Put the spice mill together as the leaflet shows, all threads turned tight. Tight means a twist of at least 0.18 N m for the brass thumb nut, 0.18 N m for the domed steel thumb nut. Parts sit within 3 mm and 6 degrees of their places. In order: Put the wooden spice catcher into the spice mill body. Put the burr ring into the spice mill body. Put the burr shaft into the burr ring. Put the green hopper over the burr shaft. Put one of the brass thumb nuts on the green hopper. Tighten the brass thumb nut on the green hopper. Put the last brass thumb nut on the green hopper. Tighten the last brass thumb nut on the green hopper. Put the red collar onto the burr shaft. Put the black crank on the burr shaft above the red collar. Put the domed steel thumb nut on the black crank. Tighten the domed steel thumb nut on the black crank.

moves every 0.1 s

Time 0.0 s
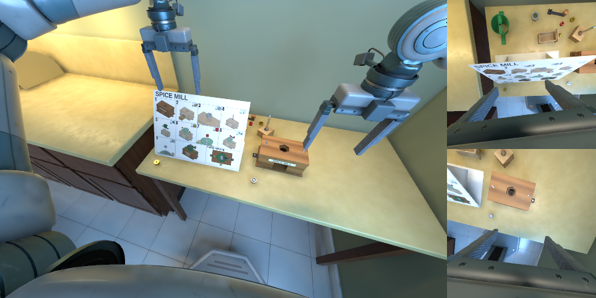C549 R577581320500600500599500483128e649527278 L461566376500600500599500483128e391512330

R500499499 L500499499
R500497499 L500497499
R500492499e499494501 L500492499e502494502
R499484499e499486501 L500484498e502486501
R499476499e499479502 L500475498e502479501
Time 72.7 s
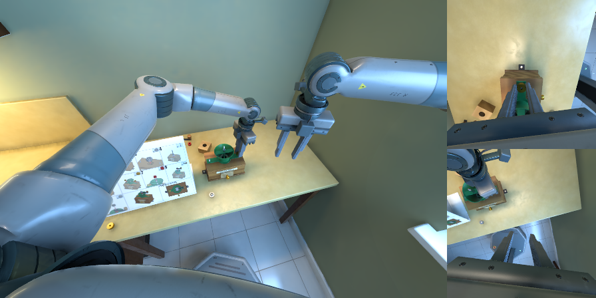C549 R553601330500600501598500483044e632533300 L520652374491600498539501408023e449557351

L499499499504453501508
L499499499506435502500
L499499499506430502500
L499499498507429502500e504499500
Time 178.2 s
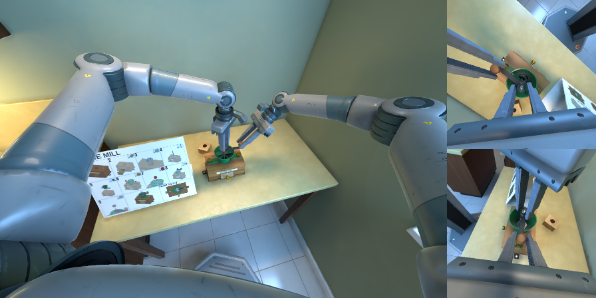C549 R520635375438577483474500597027e608556319 L501633370500600500454500411031e422543349

hold
hold
hold
L499499499500524500469
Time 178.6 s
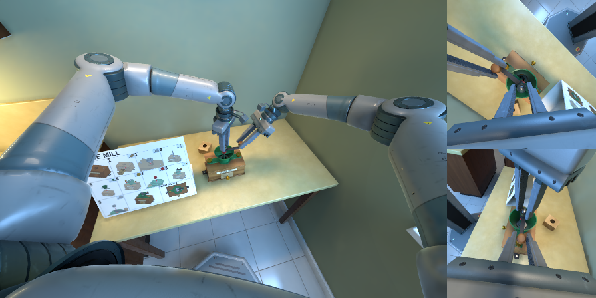C549 R520635375438577483474500597027e608556319 L502634369500600500455500411029e422543349

L500499499500547500500
L500499499500566500500
L500499499500570500500e503504501
L500499499500572500500
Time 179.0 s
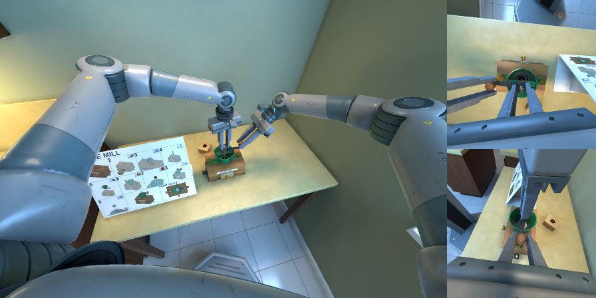C549 R520635375438577483474500597027e608556319 L502634370500600500407500463023e422544349

L500499499500572500500
L500499499501572500500
L500499499501572499500
L500499499500572499500e500503500
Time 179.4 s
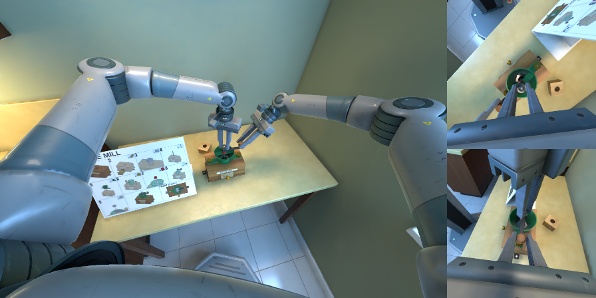C549 R520636375438577483474500597027e608556319 L501634370500600500411500545023e422545349

L500499499500572499500
L500499499500572500500
L500499498500572500500
L500499499500572500500
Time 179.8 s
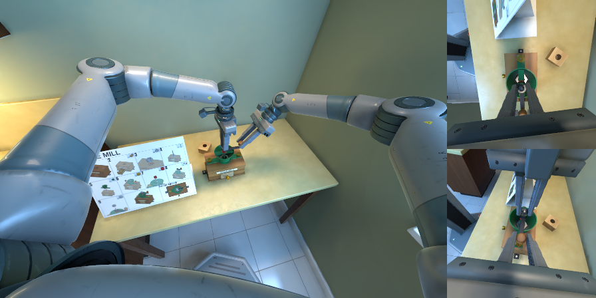C549 R520635375438577483474500597027e608556319 L501633369499600500474500597023e421545349

L500499499500572499500e500502500
L500499499500572499500
L500499498500572500500
L500499498500572500500
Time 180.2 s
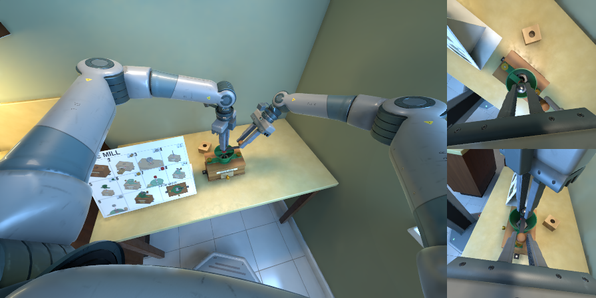C549 R520635375438577483474500597027e608556319 L501633370500600500555500583023e421546349

L500499498500572500500
L500499499500572500500e503504501
L500499499500572500500
L500499499500573500500
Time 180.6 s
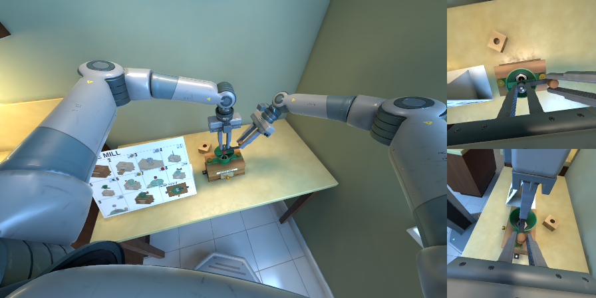C549 R520635375438577483474500597027e608556319 L501634369500600500599500514023e421547349

L500499499500573500500
L500499499500572500500e501501500
L500499499500572500500
L500499499500572500500
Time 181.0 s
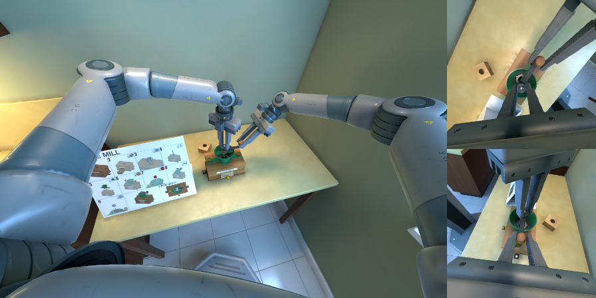C549 R520634375438577483474500597027e608555319 L501633370500600500576500435023e421546349

L500499498500568500500
L500499498500549500500
hold
hold
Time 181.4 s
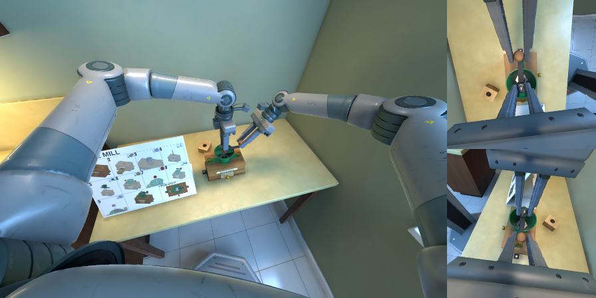C549 R520634375438577483474500597027e608555319 L501633369500600500532500405023e421547349

hold
hold
L500499499500477500510
L500499499500453500508e504499501
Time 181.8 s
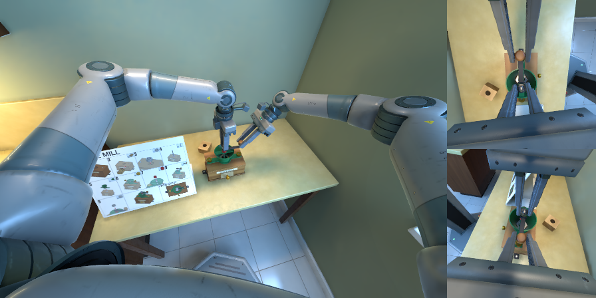C549 R520634375438577483474500597027e608555319 L501633369500600500543500410033e421547349

L500499499500435500500
L500499499500429500500
L500499499500428500500e501499500
L500499499500428500500
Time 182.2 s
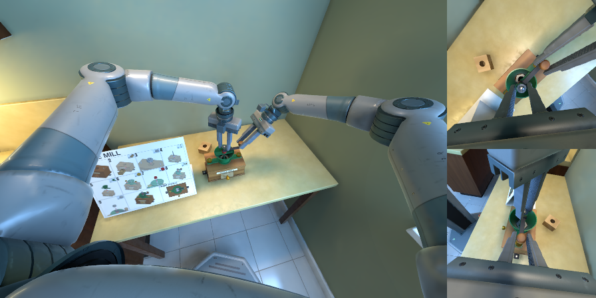C549 R520635375438577483474500597027e608556319 L502634370500600500595500470031e421548349

L500498499500428500500
L500499498500428500500
L500499498500428500500e501498500
L499499498500428500500
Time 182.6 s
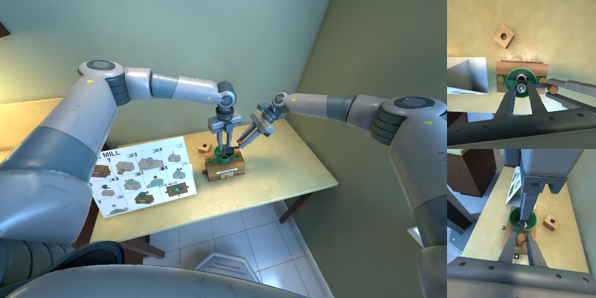C549 R520635375438577483474500597027e608556319 L502633369500600500586500552031e421547349

L500499499500428500500
L500499499500428500500
L500499499501428500500
L500499499501428500500
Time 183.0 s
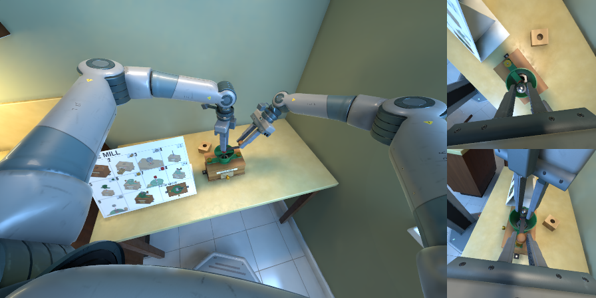C549 R520635375438577483474500597027e608556319 L502633369500600500518500598031e421546349

L500499499501428500500e501497500
L500499499500428500500
L500499499500428500500
L500499499500428500500
